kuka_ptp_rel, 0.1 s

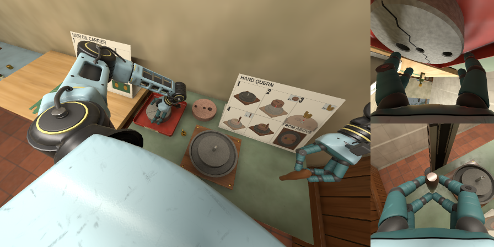R joints 84 46 -91 85 -53 112 151, 374 -202 252, -73 19 -66, 25 97 -1, 20, tips 19 -18 130, 19 18 131, -19 6 127, -19 -6 127. L joints 81 61 -118 102 -112 95 -84, 338 429 66, -34 56 -76, -71 -68 -18, 112, tips 19 68 131, 19 -67 131, -19 -50 133, -19 64 130. Torso joints 742. Base. Head 37 60. Camera 108 41 646, 40 30 -86, 60 -80 0

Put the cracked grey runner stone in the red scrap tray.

R: GRIP(4.8)
L: PTP_REL {A1 1.67, A2 1.64, A3 0.39, A4 3.93, A5 -1.79, A6 0.43, A7 -2.17}
L: SET_thumb({thumb_x 0.3, thumb_y -2.3, thumb_z 0.0})
L: SET_index({index_x 0.0, index_y 1.5, index_z 0.1})
L: SET_ring({ring_x 0.0, ring_y -1.1, ring_z 0.4})
